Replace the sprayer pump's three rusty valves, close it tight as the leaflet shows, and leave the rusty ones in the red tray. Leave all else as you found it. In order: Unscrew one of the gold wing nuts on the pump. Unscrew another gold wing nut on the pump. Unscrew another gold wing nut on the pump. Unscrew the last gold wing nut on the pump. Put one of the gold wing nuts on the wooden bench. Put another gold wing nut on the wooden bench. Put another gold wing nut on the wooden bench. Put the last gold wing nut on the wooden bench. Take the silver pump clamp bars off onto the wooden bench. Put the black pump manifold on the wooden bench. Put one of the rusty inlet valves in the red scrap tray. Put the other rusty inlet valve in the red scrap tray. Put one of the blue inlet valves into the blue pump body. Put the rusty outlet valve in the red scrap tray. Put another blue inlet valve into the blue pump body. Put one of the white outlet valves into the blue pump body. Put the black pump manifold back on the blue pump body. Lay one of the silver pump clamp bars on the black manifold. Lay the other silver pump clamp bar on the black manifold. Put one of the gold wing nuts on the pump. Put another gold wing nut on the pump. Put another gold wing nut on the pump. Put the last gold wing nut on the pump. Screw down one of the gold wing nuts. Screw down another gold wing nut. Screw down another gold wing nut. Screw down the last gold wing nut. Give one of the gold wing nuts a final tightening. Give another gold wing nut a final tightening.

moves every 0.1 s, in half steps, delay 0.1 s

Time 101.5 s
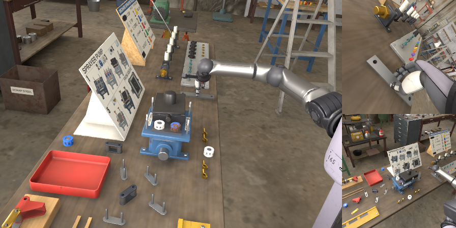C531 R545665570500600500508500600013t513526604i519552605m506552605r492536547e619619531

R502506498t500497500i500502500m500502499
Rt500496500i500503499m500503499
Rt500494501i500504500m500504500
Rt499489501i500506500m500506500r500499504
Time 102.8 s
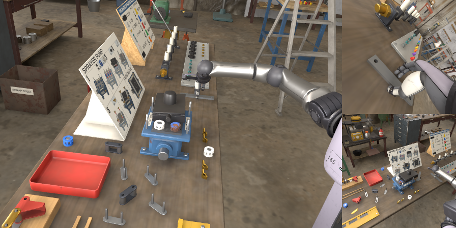C531 R545666570500600500508500600033t513516604i520562605m506562605r492534555e619619531

R502416498
R500390498
R502376496
R499374486t500491500i500509500m500509500e484458495
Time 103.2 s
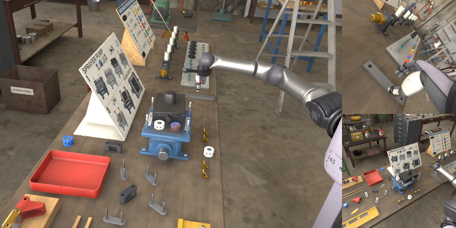C531 R545656570499600500508500600032t513517604i520562605m506562605r492534555e618617531

R493378474t500485500i500515500m500515500
R486392453500494500500
R477408431500486500500
R468424408500480500500
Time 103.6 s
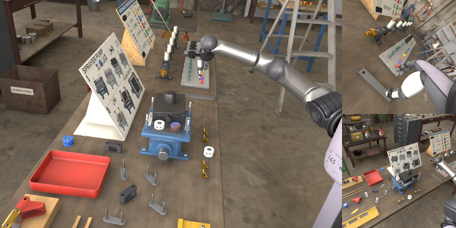C531 R544637567499600500508500600056t513505604i520574605m506574605r492534555e616610530

R463440390500476500500
R458450378500474500500
R456456370500474500500
R456458368500474498500
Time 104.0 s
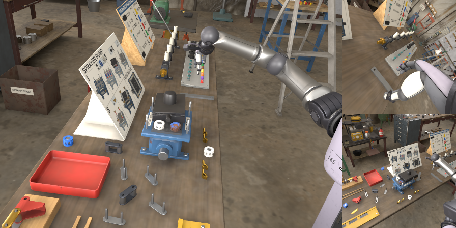C531 R539627552499600500496500600062t513502604i520576605m506577605r492534555e613604528

R456460366500474498500
R454462368498472500500e460452462
R450468370496472500500
R448476371494470498500
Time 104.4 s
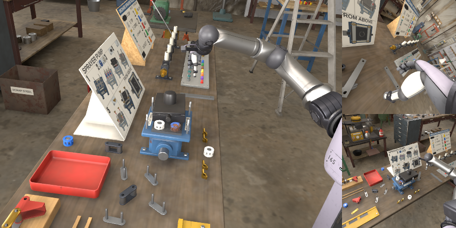C531 R531620531500600501482499598062t513502604i520576605m506577605r492534555e608595523

R444484375494468498500
R442492377492464496500
R440496379492464496500
R438498379490464496500
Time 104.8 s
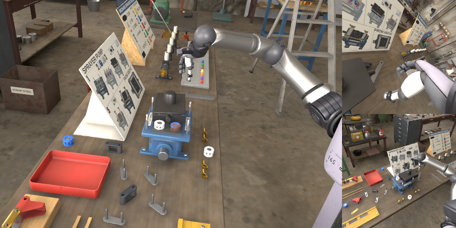C531 R523617512501600498466502594062t513502604i520576605m506577605r492534555e601589515

R437498381490464496500e447484433
R447504397492468498500e455494444
R463512426494476500500
R480516457496486500500
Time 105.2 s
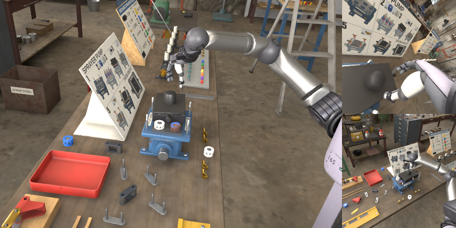C531 R513617494505600494449508586062t513502604i520576605m506577605r492534555e593585505

R493512482
hold
hold
hold
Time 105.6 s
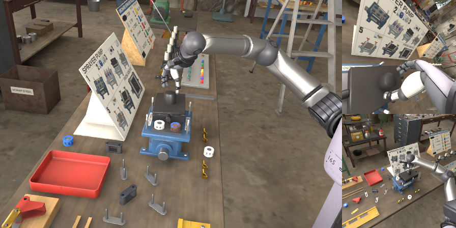C531 R510620489506600492444510582062t513502604i520576605m506577605r492534555e591586503

R502498498
hold
R502506498
R502518500502500502500
R502532500504500502500
R502538500
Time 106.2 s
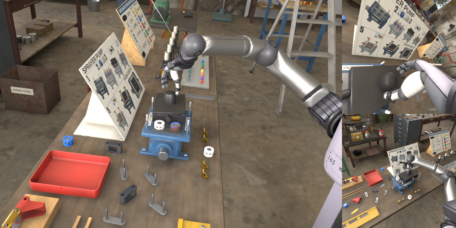C531 R510621489505600493444509582062t513502604i520576605m506577605r492534555e591586503

R502542498
R502542496
R504536496t500507500i500495500m500495500
R504524496
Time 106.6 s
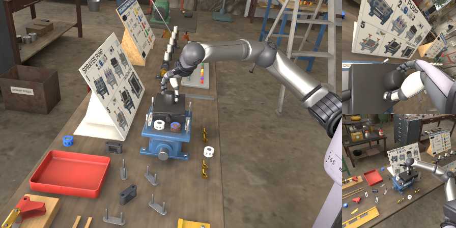C531 R510628489505600494444508582062t513502604i520576605m506577605r492534555e591588504

Ri500495500m500495500
R502504498t500505500i500495500m500495500
Rt500505500i500495500m500495500
Rt500505500i500495500m500495500
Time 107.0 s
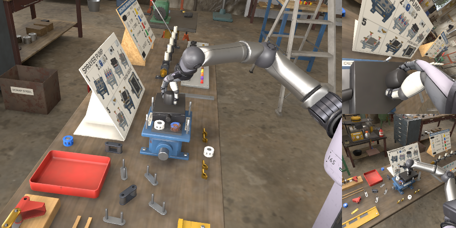C531 R511631489505600494444508582048t513510604i520570605m506570605r492534555e591589505

Rt500504500i500495500m500495500
Rt500504500i500501500m500498500
Rt500504500i500498500
Rt501513499i499494500m500495499r500500498
Rt501520496i499489499m499490498
Rt501520495i499489498r500500497
Rt502521495i499487498m500488497
Rt502521495m500488497r500500498
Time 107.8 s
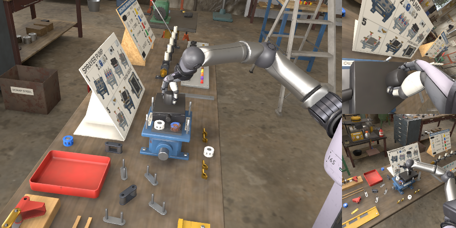C531 R511631489505600494444508582039t512515604i520567605m505566605r492534553e591589505

Rr500500498
Rr500500498
hold
Rr500500498
hold
R502492498502500502500
R504484498r500501499
R504476496506500504500
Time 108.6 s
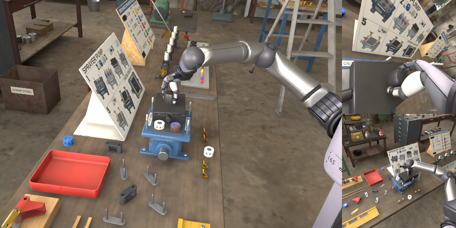C531 R511631489505600494444508582039t512514604i520566605m505566605r492534549e591589505

R504470496506500506500
R506466496508500506500t502522495r500501499
R506462496508500506500
R506456498e502492498
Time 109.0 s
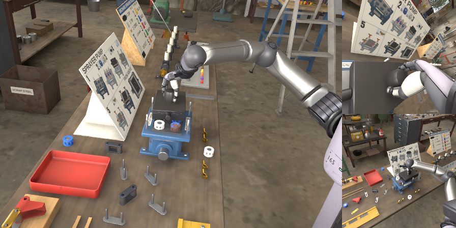C531 R511628489502600497444504582039t513514604i520566605m505566605r492535548e592588505

R504446498504500504500
R506436502
R512432507502502502500
R525440521
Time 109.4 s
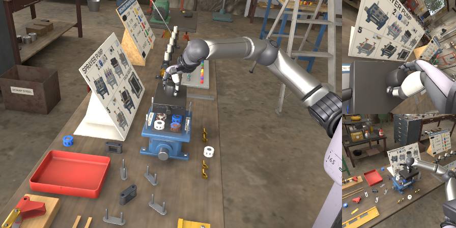C531 R511621489500600499443501582039t513514605i520566605m505566605r492536547e592586504

R544458544
R557478563500502500500
R567490573500502500500
R571494575500502500500
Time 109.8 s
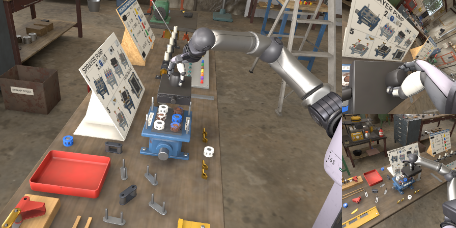C531 R516614494500600500444500583039t513514605i520566605m505566605r492536547e597584508

R571494575500504500500e557546569
R571496575
R571496577
R571496577502504500500
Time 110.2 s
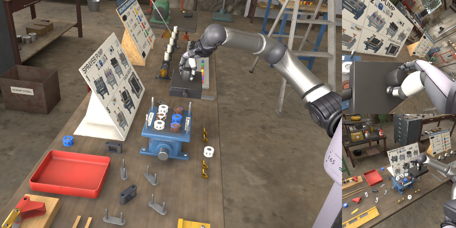C531 R526614506499600500446500584039t513514605i520566605m505566605r492536547e606590519

R571496575
R569496575
R569496575500502498500
R563506569500502498500
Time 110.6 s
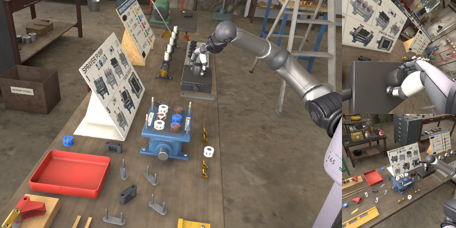C531 R537614519499600500447499585039t513514605i520566605m505566605r492536547e614600527

R555520559
R540540542500502500500
R525564525
R514582511
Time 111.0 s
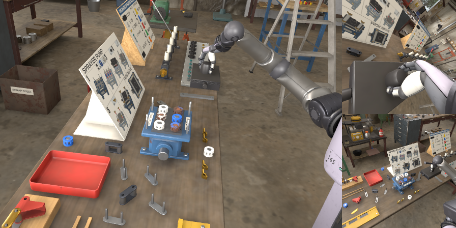C531 R546617529500600500448500585039t513514605i520566605m505566605r492536547e619612531

R506594502e530554507
R502596498e536540508
R502596498e536534506
R502584498
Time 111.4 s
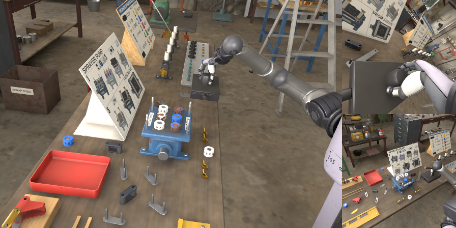C531 R547631531500600500448500585039t513514605i520566605m505566605r492536547e623622532

R502562498
R502536498
R502516496
Rt500522495r499501499
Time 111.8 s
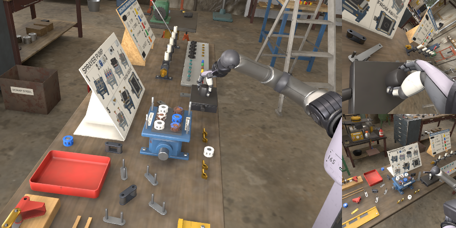C531 R547642531500600500448500585039t513514605i520566605m505566605r492536547e627626533

hold
hold
hold
R500512498
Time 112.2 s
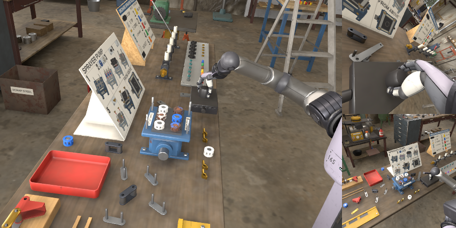C531 R547644531500600500448500585039t512514604i520566605m505566605r491537546e627627533

R500530498
R502548498
R502552498
R502550498
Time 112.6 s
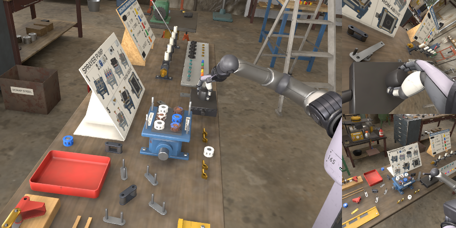C531 R547648531500600500448500585039t512514604i520566605m505566605r491537546e628628533

R500544498
R500534498
R502528496t502517497i499491499m500492498
R502516498t501506500i500497500m500497500
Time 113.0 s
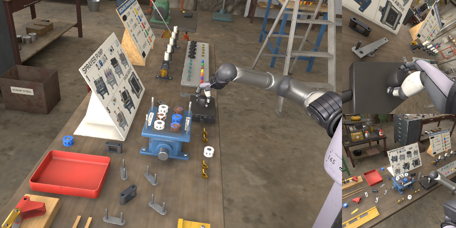C531 R547656531500600500448500585039t512514604i520566605m505566605r491537546e630630533

R502508498t500499500i500501500m500501500
R502506498500500498500t500498500i500502500m500502500
Rt500497500i500503500m500503500
Rt500496500i500504500m500504500
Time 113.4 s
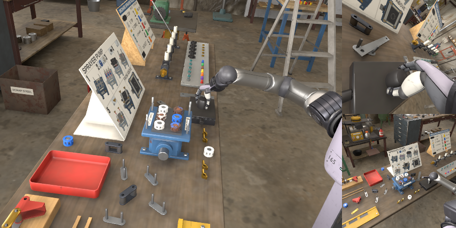C531 R547657531499600500448500585043t512512605i520568606m505567605r491537546e631631533

R500500498t500490500i500509500m500510500r500499504
Rt501489500m500511500
Rt501493500i500506500m500511500r500499504
Rt501498500i500501500r500499504
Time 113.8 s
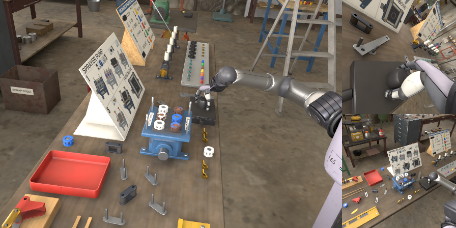C531 R547658531500600500448500585059t512504605i520575606m505575605r491536549e631631533

Rt500501500i500499500m500505500r501499504
Rm500502500r501499504
hold
Rm500499500
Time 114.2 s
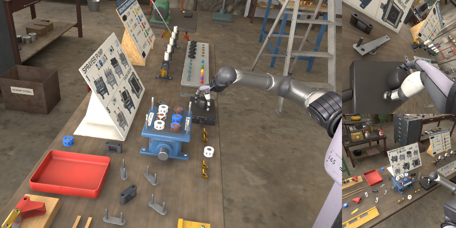C531 R547658531500600500448500585064t513502605i520576606m505582605r492534554e631631533

R500492498m500496500r500500502
R500458498m500495500
R498416498m500495500
R500382498
R500368496
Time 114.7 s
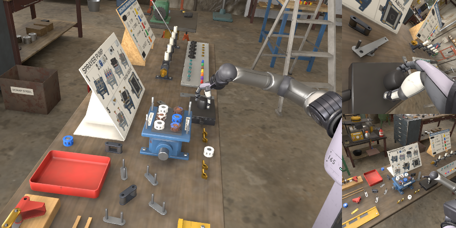C531 R547653531500600500448500585061t513503605i520576606m505577605r492534556e630629533

R500362496
R498366492t500502500i500497500m500496500
R489388469t500509500i500491500m500495500
R477418439500502500500i500496500m500495500
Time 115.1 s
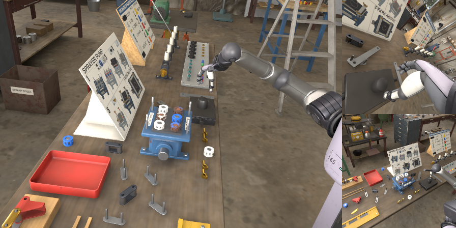C531 R547633531500600500448500585060t513503605i520575606m505575605r492534556e624622533

R462452406t500503500i500496500m500495500
R449476382t500503499i500497499m500496500
R444490369i500497500m500498500r500500499
R442496363500502500500t500502500i500498500m500499500
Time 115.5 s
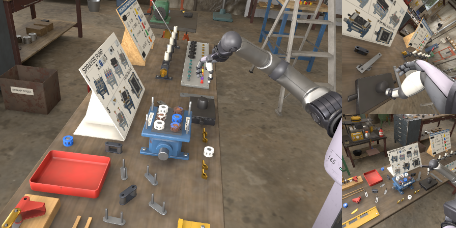C531 R542622519500600500449500586047t513510605i520569605m505569605r492534556e616610530

R442498359500502500500t500504500i500497500m500497500
R442500359t500500501i500499500m500499500
R443500357500502500500i500501500e426416412
R443500357t500498500i500501500e431414399
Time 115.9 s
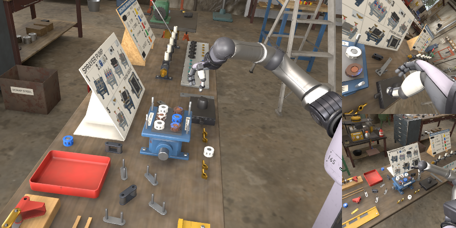C531 R533622498500600500450500586040t513513604i520566605m505566605r492534555e605596521

R442498359i500501500e433424389
R442498361500502502500
R444500363
R448508371
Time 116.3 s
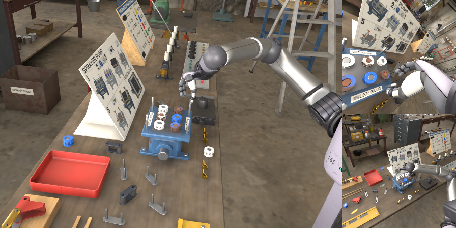C531 R524622477501600501450500587043t513511605i520567605m505567605r492534555e594584505

R460530402
R477554439
R491574472e477528487
R498582490e482532503
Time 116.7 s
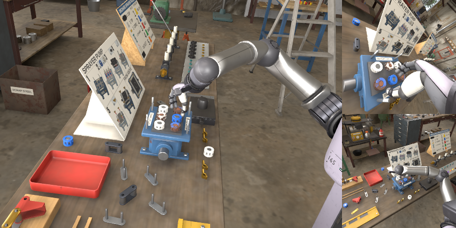C531 R516626460500600501451499587043t513511605i520567605m505567605r492534555e585582490

R502570496
R502552498t500505500i500496500m500496500
R502530498i500495500m500495500
R502516498t500505500i500495500m500495500
